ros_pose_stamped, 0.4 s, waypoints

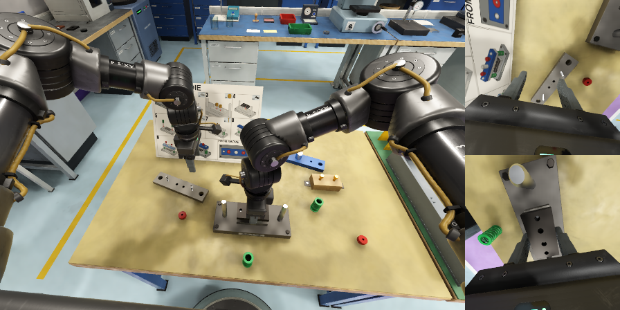R 395 -37 70, 0 0 -100, 100 0 0, 50. L 544 169 112, 0 0 -100, -100 0 0, 62. Base. Camera 129 6 631, 66 5 -75, 8 -100 0
right_pose: {position: {x: 0.3952, y: -0.0366, z: 0.0702}, orientation: {x: 0.706, y: 0.708, z: 0.000, w: 0.002}}
right_gripper: {position: 0.0499}
left_pose: {position: {x: 0.5440, y: 0.1689, z: 0.1121}, orientation: {x: -0.706, y: 0.708, z: 0.000, w: 0.001}}
left_gripper: {position: 0.0619}
base: {forward: 0.0000, left: 0.0000, turn_left: 0.000}

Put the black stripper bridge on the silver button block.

right_pose: {position: {x: 0.3941, y: -0.0364, z: 0.0604}, orientation: {x: 0.706, y: 0.708, z: 0.000, w: 0.002}}
right_gripper: {position: 0.0398}
left_pose: {position: {x: 0.5436, y: 0.1693, z: 0.1119}, orientation: {x: -0.705, y: 0.709, z: -0.002, w: 0.002}}
